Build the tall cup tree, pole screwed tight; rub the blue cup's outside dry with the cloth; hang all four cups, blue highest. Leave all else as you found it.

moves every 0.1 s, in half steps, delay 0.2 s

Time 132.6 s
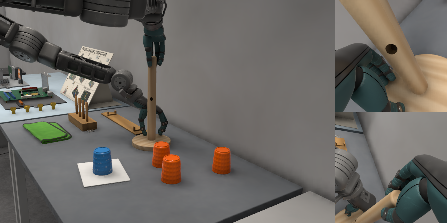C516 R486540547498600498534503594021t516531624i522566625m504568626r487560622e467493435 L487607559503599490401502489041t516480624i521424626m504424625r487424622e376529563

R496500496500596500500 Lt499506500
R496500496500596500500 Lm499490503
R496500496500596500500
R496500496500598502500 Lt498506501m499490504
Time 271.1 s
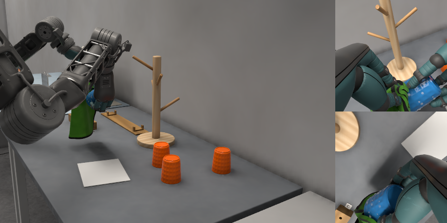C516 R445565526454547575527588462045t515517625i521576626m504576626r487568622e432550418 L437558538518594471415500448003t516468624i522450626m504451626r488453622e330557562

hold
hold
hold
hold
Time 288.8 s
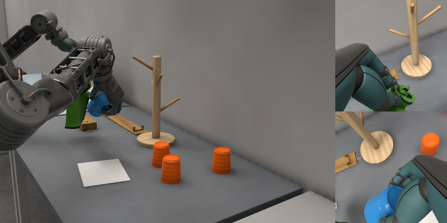C516 R449569513448567552583554514045t513515625i521574625m503575626r488565621e432542396 L427554554517594470415499448002t516467625i522449626m504451626r488453622e320555570

R505526466489454462500
R503528466489454462500
R505528464489454462500
R503528464489454462500
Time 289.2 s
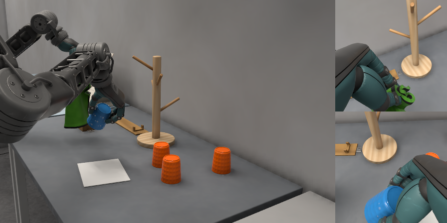C516 R451575505455584531586532539045t513515625i521574625m503575626r488565621e435536389 L427554554517594470415499448002t516467625i522449626m504451626r488453622e320555570

R503528464489454462500
R501528466489454462500
R501530466489456462500
R501538464489456464500
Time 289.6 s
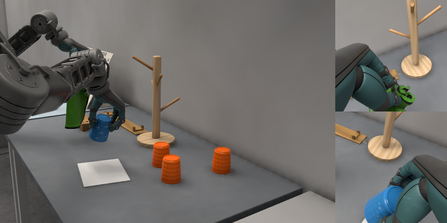C516 R453581497473595512575514564045t513515625i521574625m503575626r488565621e436529383 L427554554517594470415499448002t516467625i522449626m504451626r488453622e320555570

R499548466491460468500
R499554478493472478500
R500556490496488490500
R500554498500496496500
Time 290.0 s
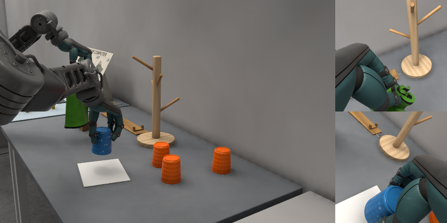C516 R454590489495600500555502583045t513515625i521574625m503575626r488565621e435526379 L427554554517594470415499448002t516467625i522449626m504451626r488453622e320555570

R500546500
R498530500500500500500
R500516500
R502506500
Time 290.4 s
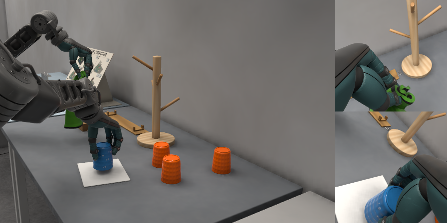C516 R454600489498600500552501585045t513515625i521574625m503575626r488565621e433530380 L427554554517594470415499448002t516467625i522449626m504451626r488453622e320555570

hold
hold
hold
R500500500
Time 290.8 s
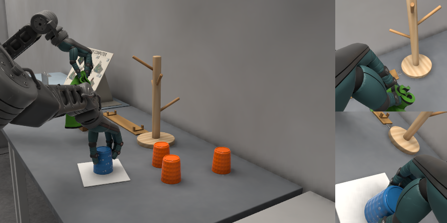C516 R454601489498600499552502585045t513515625i521574625m503575626r488565621e433530381 L427554554517594470415499448002t516467625i522449626m504451626r488453622e320555570

Rt503528494i499485497r500498500
Rt501513498i500493499m500496499r500499500
Rt500499500i500501500m500501500r500501500
Rt500497500i500502500m500503500r500503500
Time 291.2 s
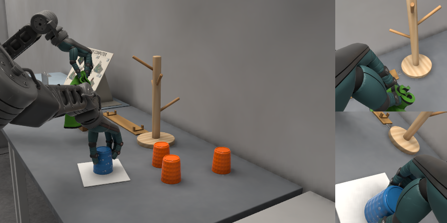C516 R454601489498600499553502585045t513515625i521574626m503575626r488565621e433530381 L427554554517594470415499448002t516467625i522449626m504451626r488453622e320555570

Rt500496500i500504500m500504500r500505500
Rt501490500i500512500m500512500r500517501
Rt501492500r500516501
Rt501496500m501507500r500515500
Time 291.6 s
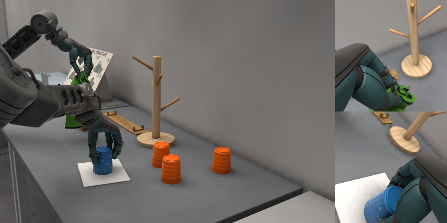C516 R454601489498600499553502585053t513511625i522578626m503579626r488569621e433530381 L427554554517594470415499448002t516467625i522449626m504451626r488453622e320555570

Rt501500500i499502500r500508499
R500500500500512500500t501501500e498504502
R500498500500526500500r500502500
R500496500500546500500
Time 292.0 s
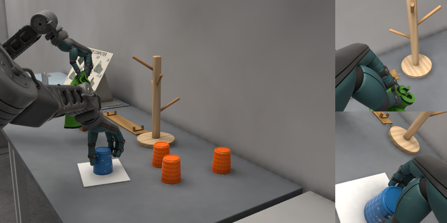C516 R454601489498600499553502585068t514505625i521588626m504588626r488587621e433530381 L427554554517594470415499448002t516467625i522449626m504451626r488453622e320555570

R500496500500562500500t500501500
R500496500498570498500
R500496500498572498500
R502494500498572498500e456560549
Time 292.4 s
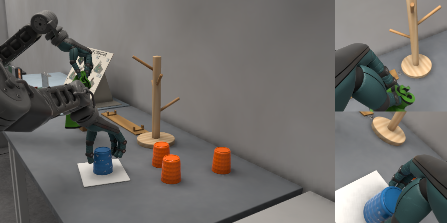C516 R454601489498600500579502561067t515506625i521588626m504588626r488588622e426539384 L427554554517594470415499448002t516467625i522449626m504451626r488453622e320555570

R502496500500572498500
R502496500500572498500
R500496500498572500500e462552571
R502496500498564500500
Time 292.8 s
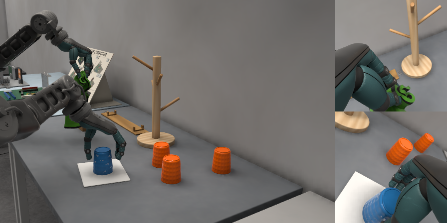C516 R454600489499600501600501509067t515506625i521588626m504588626r488588622e416551395 L427554554517594470415499448002t516467625i522449626m504451626r488453622e320555570

R502496500498550498500
R500498500498530500500 L500498500
R500500500498512500500
hold
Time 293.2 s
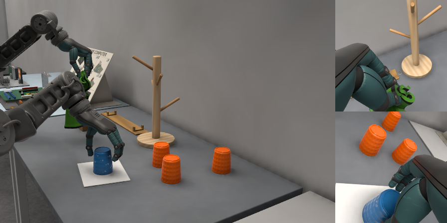C516 R455599488500600500597500474067t515506625i521588626m504588626r488588622e411558406 L427554554517594470415499448002t516467625i522449626m504451626r488453622e320555570

R500500500500500500500
hold
hold
hold
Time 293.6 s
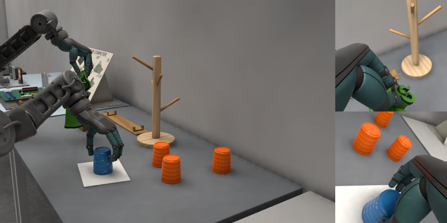C516 R454599488500600500596500472067t515506625i521588626m504588626r488588622e411558406 L427554554517594470415499448002t516467625i522449626m504451626r488453622e320555570

hold
hold
R498498502t500504500i500497500m500495500r500495500
hold
R498498502i500497500m500495500r500495500
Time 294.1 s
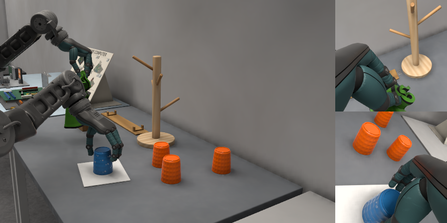C516 R454599489500600500596500472067t515506625i521588626m504587626r488588622e411558406 L427554554517594470415499448002t516467625i522449626m504451626r488453622e320555570

R498500502t500503500i500496500m500495500r500495500
Rt500504500i500496500m500494500r500495500
Ri500496500m500494500r500495500
Rt500504500i500496500m500494500r500495500
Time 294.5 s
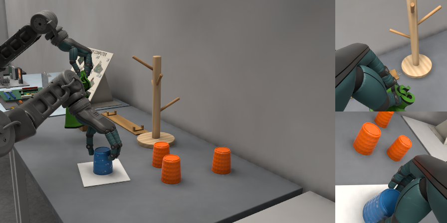C516 R454599489500600500596500472056t515511625i521583626m504580626r488581622e410558407 L427554554517594470415499448002t516467625i522449626m504451626r488453622e320555570

Rt500504500i500495500m500494500r500495500
Rt500504500i500495500m500497500r500495500
Rt500499500i500494500m500500499r500495500
Ri500494500r500495500
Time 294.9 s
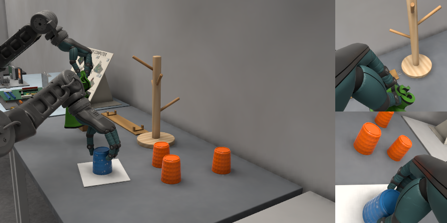C516 R454599489500600500596500472048t515514625i521577626m504575626r488575622e411558407 L427554554517594470415499448002t516467625i522449626m504451626r488453622e320555570

Rt500502499i500498499m500498499r500496500
Rt501513498i500495498m500495499
Rt502524496i500491498m500493499
Rt502529494i500486497m500492498
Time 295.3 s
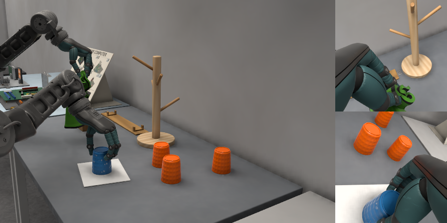C516 R454599489500600500596500472047t515513624i521574625m504574625r488569622e411558407 L427554554517594470415499448002t516467625i522449626m504451626r488453622e320555570

Rt501526495m500491498
R500496500t501526494i499483496m500489497r500499500
R500484500
R500466500i499484497m501489497
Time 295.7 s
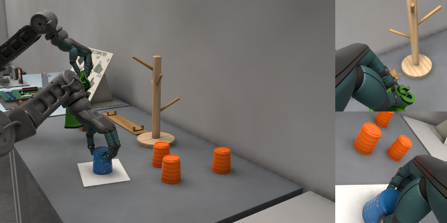C516 R454599489500600500596500472043t516516624i521574625m504574625r488568622e411558407 L427554554517594470415499448002t516467625i522449626m504451626r488453622e320555570

R502446502504500500500
R502432508508498504500e516496503
R497430524526494511500e508496500
R495436542541492519500e494500496
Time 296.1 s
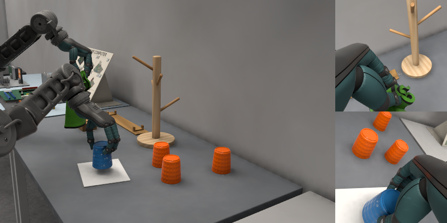C516 R454591489499600502596501472043t516516624i521574626m504574625r488567622e412558407 L427554554517594470415499448002t516467625i522449626m504451626r488453622e320555570

R492444552553490526500
R494450554557490526500
R494452556557488526500
R494454556557488526500 L502500498
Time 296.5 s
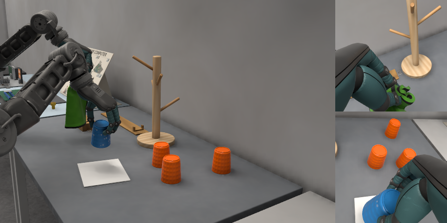C516 R452578499484594530596522481043t516516624i521574626m504574625r488567622e409558406 L427553554517594470415499448002t516467625i522449626m504451626r488453622e320555570

R494454558557490526500 L508500490
R494456558555492526500 L515500478500500498500
R488464560547498532500 L521500467
R484476563535506539500e482514547 L525504459
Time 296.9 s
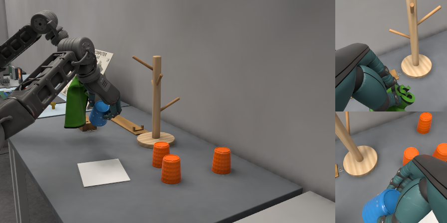C516 R450567512465571562590543502043t516516624i521574626m504574625r488567622e404560408 L428554553517594470415499448002t516467625i522449626m504451626r488453622e322555569

R480496559510518544500e494514566 L525508461
R476514549488526546500e514508565 L523514467
R477520539481522537500t500526494e526502547 L517518473
R481520531485516526500e523498535 L515520474
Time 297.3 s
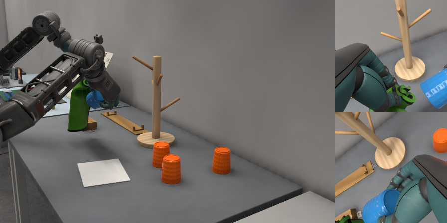C516 R446563525454547575575565505043t516516624i521574626m504574625r488567622e402563419 L433555546518594471415500448002t516467625i522449626m504451626r488453622e327556565

R489512518492508512500 L513516478
L509514484
Rt502528493i500483496r500498500 L504506492
hold
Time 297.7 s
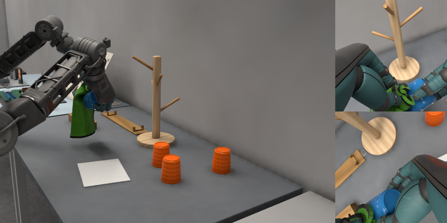C516 R443566530454547575564576491043t515516624i521574626m504574625r488567622e405562424 L436558541518594470415500448002t516467625i522449626m504451626r488453622e329557563

R500500500 L500500500
hold
hold
hold
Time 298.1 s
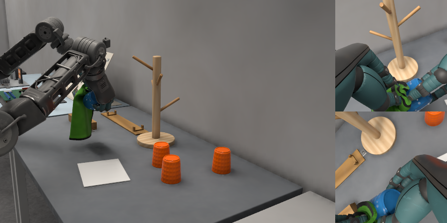C516 R443566530454547575564576491043t515517624i522574626m504574626r488566622e405562424 L436559540518594470415500448002t516467625i522449626m504451626r488453622e329557563

hold
hold
hold
hold
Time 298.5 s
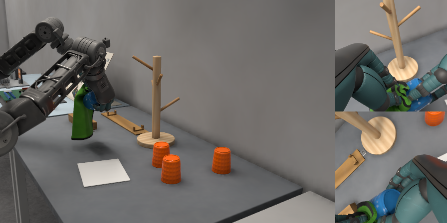C516 R443566530454547575564576491043t515517624i522574626m504574626r488566622e405562424 L436559540518594470415500448002t516467625i522449626m504451626r488453622e329557563

hold
hold
hold
hold
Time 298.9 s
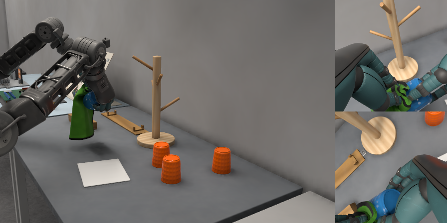C516 R443566530454547575564576491043t515517624i522574626m504574626r488566622e405562424 L436559540518594470415500448002t516467625i522449626m504451626r488453622e329557563

hold
hold
hold
hold
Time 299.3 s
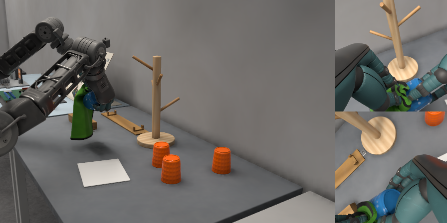C516 R443566530454547575564576491043t515517624i522574626m504574626r488566622e405562424 L436559540518594470415500448002t516467625i522449626m504451626r488453622e329557563

hold
hold
hold
hold
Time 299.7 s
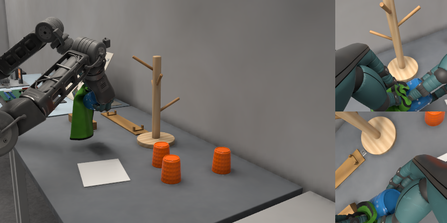C516 R443566530454547575564576491043t515517624i522574626m504574626r488566622e405562424 L436559540518594470415500448002t516467625i522449626m504451626r488453622e329557563

hold
hold
hold
hold
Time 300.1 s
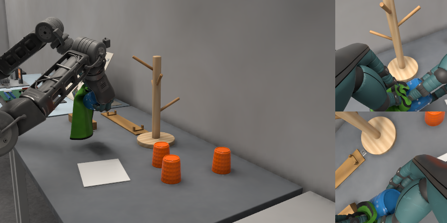C516 R443566530454547575564576491043t515517624i522574626m504574626r488566622e405562424 L436559540518594470415500448002t516467625i522449626m504451626r488453622e329557563

hold
L502504498
L502508496502502500500
L502512494
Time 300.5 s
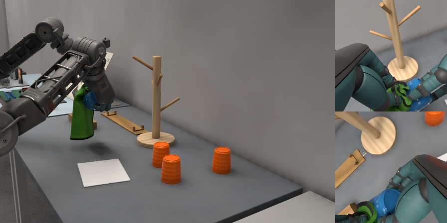C516 R443566530454547575564576491043t515517624i522574626m504574626r488566622e405562424 L436559540518594470415500448002t516467625i522449626m504451626r488453622e329557563

L502512496
hold
Ri499482496m500488497r500496499 L500504498
hold
